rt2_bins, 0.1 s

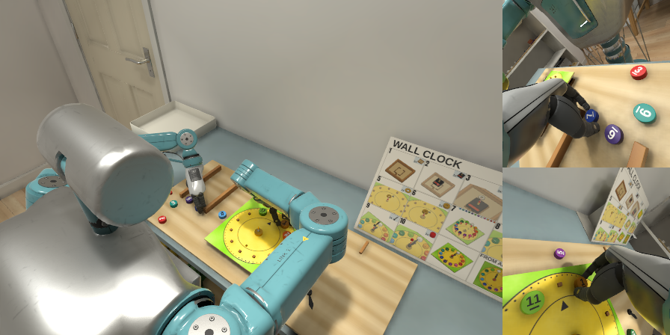R 546 -51 55, 0 0 -100, 61 -79 0, 11, tips 16 29 124, 16 64 125, 7 45 63. L 452 233 28, 0 0 -100, 50 87 0, 18, tips 15 -24 125, 15 -71 125, 6 -43 74. Base. Camera -8 -421 801, 58 52 -62, 64 -77 -4

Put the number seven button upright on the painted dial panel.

0 128 128 128 128 128 128 225 129 127 128 128 130 128 128 128 128 128 128 128 128 128 128 231 128 128 128 128 124 128 128 128 128 128 128 128
